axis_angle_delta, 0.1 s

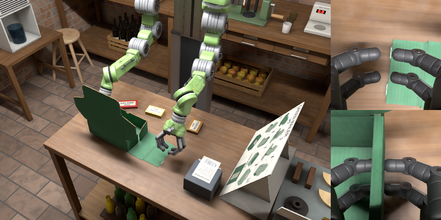R 672 -125 21, 61 -1 -79, 1 -100 2, 5, tips 19 -16 127, 18 5 127, -18 4 125, -18 -18 126. L 678 292 71, 46 -6 -89, 6 -99 9, 13, tips 18 15 130, 18 -14 131, -18 -14 131, -18 14 130. Base. Camera 1394 730 1071, -63 -39 -67, -53 85 -1

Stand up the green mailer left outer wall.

right position: -0.1 0.0 -1.1; rotation: -0.83 0.52 0.21 0.6; gripper: 0.0; thumb: -0.1 1.2 -0.8; index: -0.1 -1.6 -1.2; middle: -0.1 -1.3 -0.8; ring: -0.1 1.4 -0.7
left position: 0.4 0.1 -1.3; rotation: -0.46 0.02 0.89 9.6; thumb: 0.0 0.0 0.0; index: 0.0 0.0 0.0; middle: 0.0 0.1 0.0; ring: 0.0 -0.1 0.0
base: 0.0 0.0 0.0
